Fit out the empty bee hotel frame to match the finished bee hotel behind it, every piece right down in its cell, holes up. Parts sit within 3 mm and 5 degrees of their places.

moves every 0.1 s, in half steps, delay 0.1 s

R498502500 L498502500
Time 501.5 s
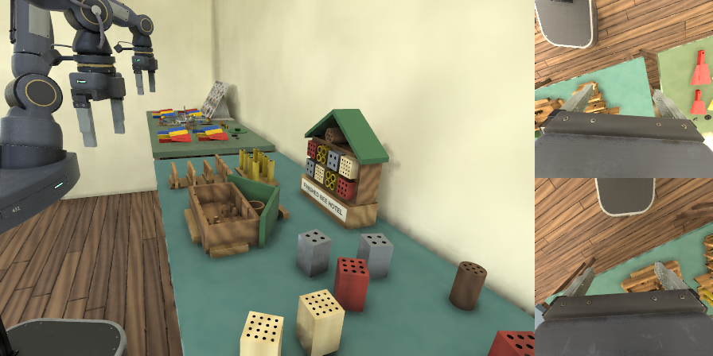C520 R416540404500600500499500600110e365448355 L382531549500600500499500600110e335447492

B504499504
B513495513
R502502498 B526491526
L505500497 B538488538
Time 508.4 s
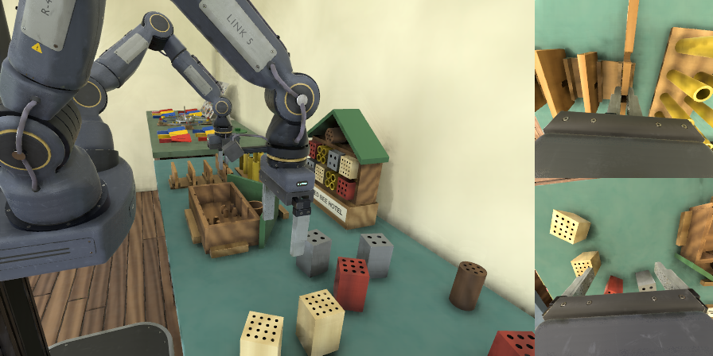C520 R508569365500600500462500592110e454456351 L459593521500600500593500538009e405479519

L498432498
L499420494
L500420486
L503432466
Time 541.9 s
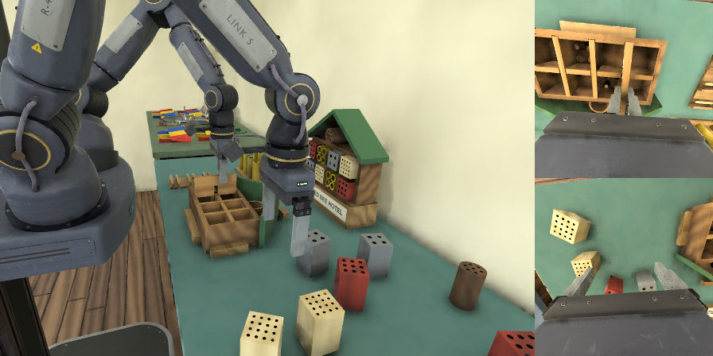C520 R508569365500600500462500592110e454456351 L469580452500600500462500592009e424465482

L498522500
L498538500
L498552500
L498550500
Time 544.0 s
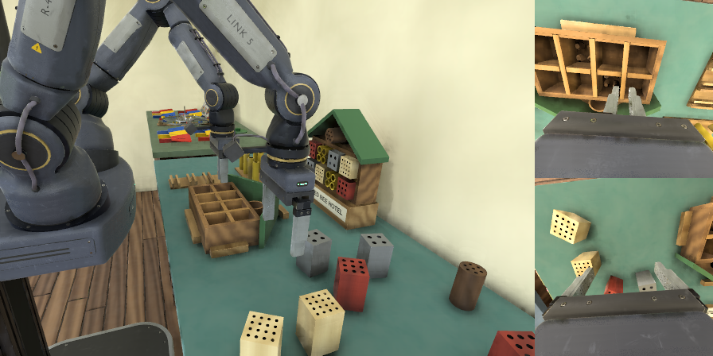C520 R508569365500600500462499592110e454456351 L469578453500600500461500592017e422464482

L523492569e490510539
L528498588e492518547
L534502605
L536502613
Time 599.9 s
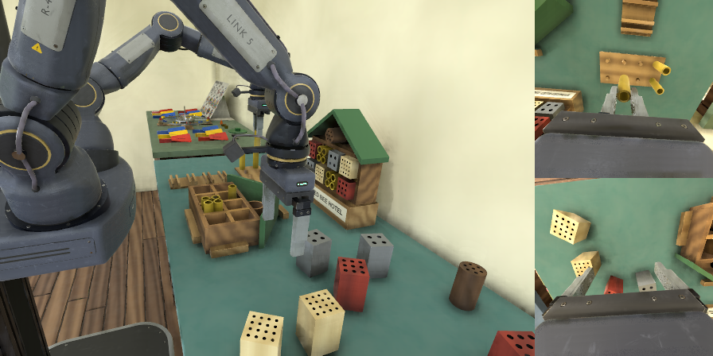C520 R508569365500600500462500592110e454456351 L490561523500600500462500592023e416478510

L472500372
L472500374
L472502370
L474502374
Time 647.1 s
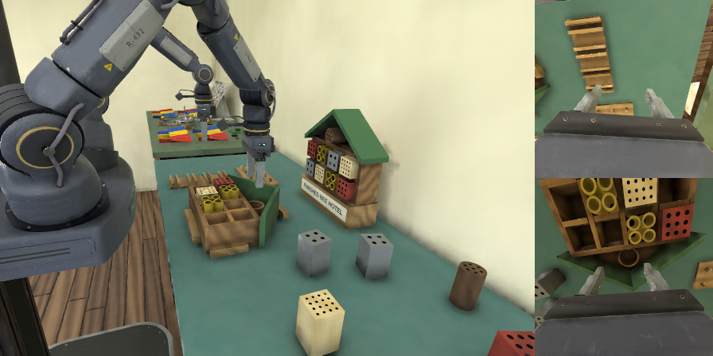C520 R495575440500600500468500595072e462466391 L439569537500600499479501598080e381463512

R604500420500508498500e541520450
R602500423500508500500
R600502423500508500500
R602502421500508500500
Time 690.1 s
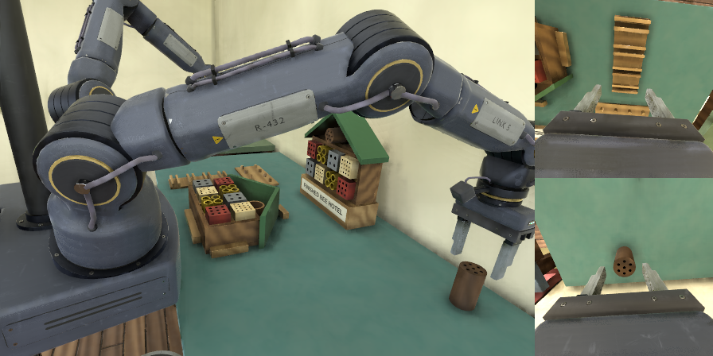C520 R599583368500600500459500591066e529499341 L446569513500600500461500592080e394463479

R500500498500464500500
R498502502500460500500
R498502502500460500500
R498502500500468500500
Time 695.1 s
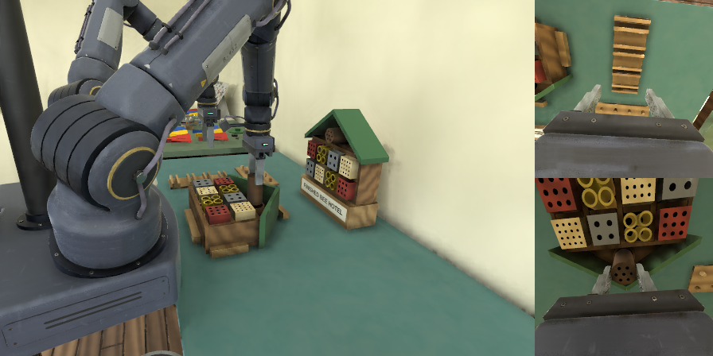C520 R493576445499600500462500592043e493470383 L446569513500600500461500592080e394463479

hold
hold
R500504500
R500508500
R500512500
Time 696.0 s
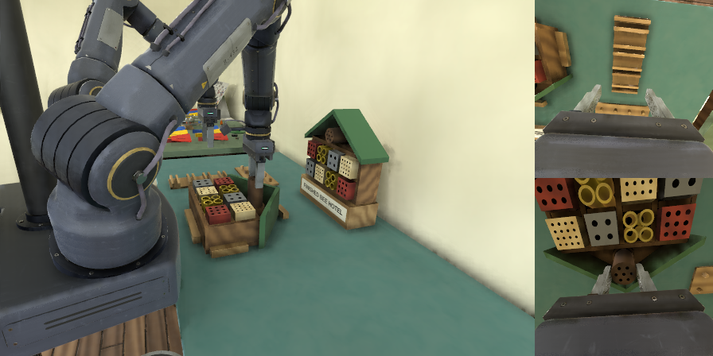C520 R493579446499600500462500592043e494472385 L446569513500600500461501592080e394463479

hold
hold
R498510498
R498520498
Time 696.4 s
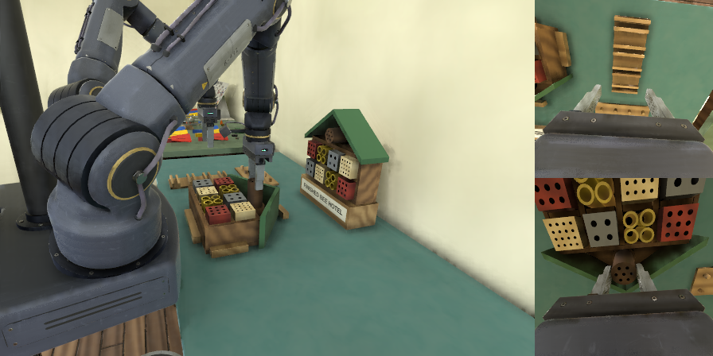C520 R493580446499600500462500592043e494472385 L446569513500600500461501592080e394463479

R500530498
R500534498
R500524500
R498512498500500498514
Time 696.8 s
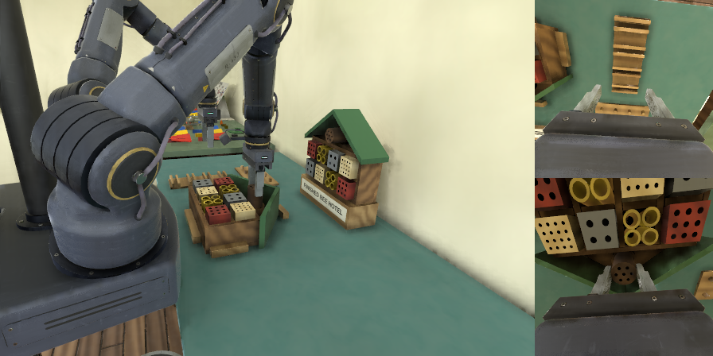C520 R493585446499600500462500592043e494475388 L446569513500600500461501592080e394463479

R498504498500500498509
hold
hold
hold
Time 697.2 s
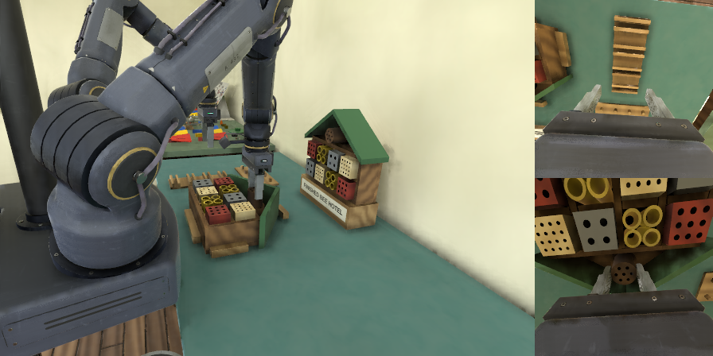C520 R493587446500600500462500592043e494475388 L446569513500600500461501592080e394463479

hold
R500500498
R500490498
R498478498
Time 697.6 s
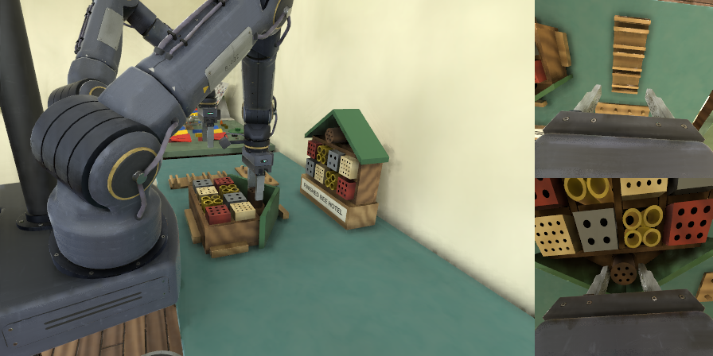C520 R493586446500600499462501592052e494475388 L446569513500600500461501592080e394463479

R498460498
R499442494
R499426482e499462453
R500420462500500500528e498454437
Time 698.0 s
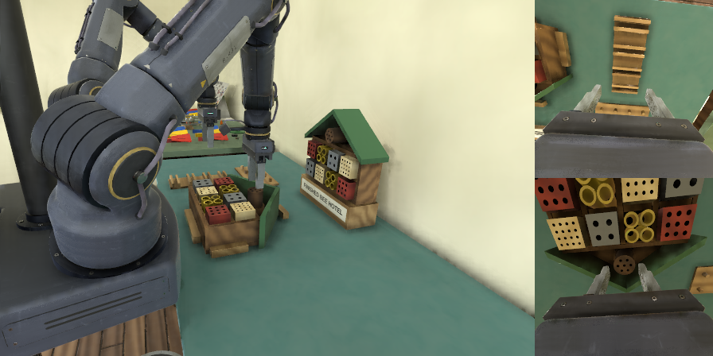C520 R493576445500600500461500592052e493471384 L446569514500600499461501592080e394463479

R502422438
R499428417
R500442399 L498500498
R502460385
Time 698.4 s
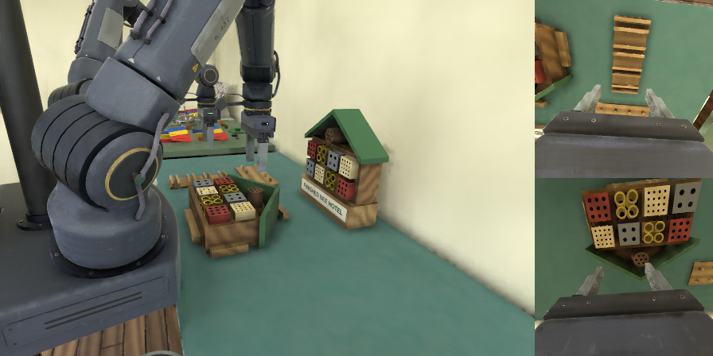C520 R493559430500600500461500592080e491459367 L446569513500600499461501592080e394463479

R502482389
R502494399
R501500421
R501502441
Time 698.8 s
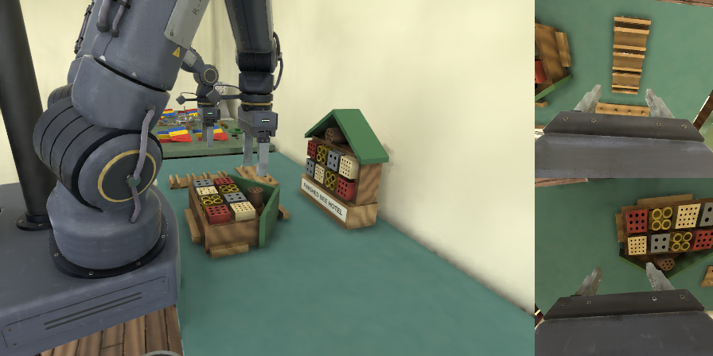C520 R493555407500600500461500592080e486451346 L446569513500600499461501592080e394463479

R500504462
R500502476500500500500
R500502488
R499502494
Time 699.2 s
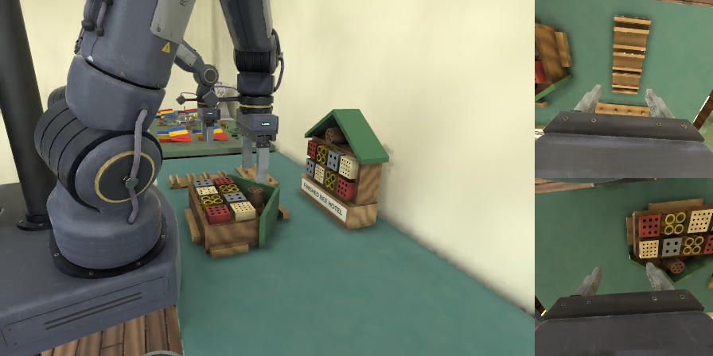C520 R493555400500600500462500592080e483450338 L446569513500600500461501592080e394463479

hold
hold
hold
hold
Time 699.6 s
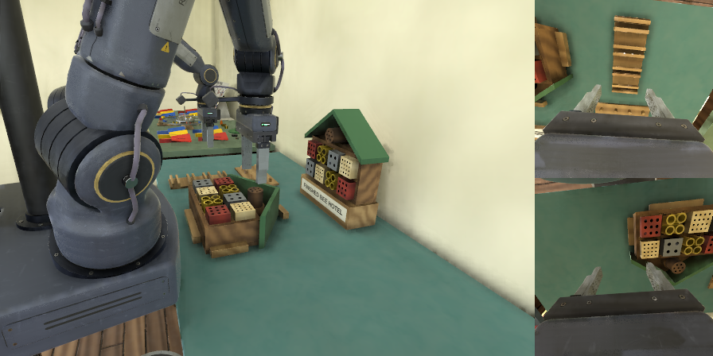C520 R493555400500600500462500592080e483450338 L446569513500600500461500592080e394463479

hold
hold
hold
hold
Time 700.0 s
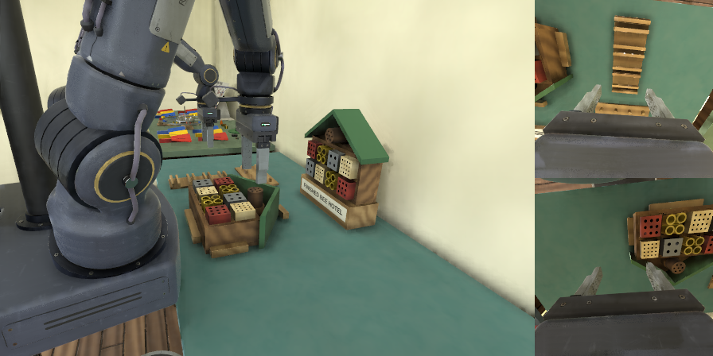C520 R493555400500600500461500592080e483450338 L446569513500600500461500592080e394463479

done
